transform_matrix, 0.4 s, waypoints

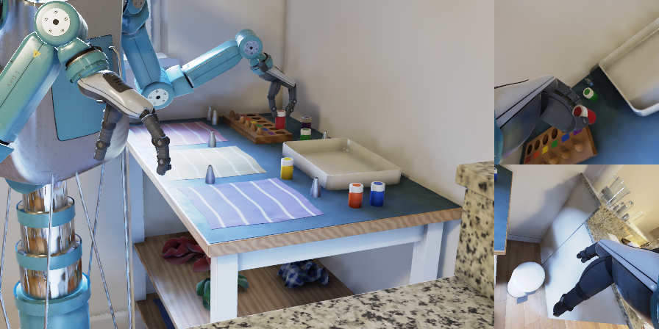R 401 -250 214, 0 0 -100, 100 0 0, 96, tips 15 -12 123, 21 106 124, 4 106 125. L 329 616 103, 0 0 -100, -61 -79 0, 23, tips 15 -26 124, 21 -64 126, 4 -64 125. Base. Camera 928 -1029 508, -37 88 -31, 92 40 2
right matrix: 0.000 1.000 0.000 0.401 1.000 0.000 0.000 -0.250 0.000 0.000 -1.000 0.214; gripper: 0.096; thumb: 0.015 -0.012 0.123; index: 0.021 0.106 0.124; middle: 0.004 0.106 0.125
left matrix: 0.789 -0.614 0.001 0.329 -0.614 -0.789 -0.003 0.616 0.002 0.002 -1.000 0.103; gripper: 0.023; thumb: 0.015 -0.026 0.124; index: 0.021 -0.064 0.126; middle: 0.004 -0.064 0.125
base: 0.000 0.000 0.000

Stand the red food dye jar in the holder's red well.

left matrix: 0.839 -0.543 -0.003 0.226 -0.543 -0.839 0.004 0.745 -0.005 -0.002 -1.000 0.108; gripper: 0.008; thumb: 0.016 -0.038 0.122; index: 0.020 -0.055 0.123; middle: 0.004 -0.062 0.124
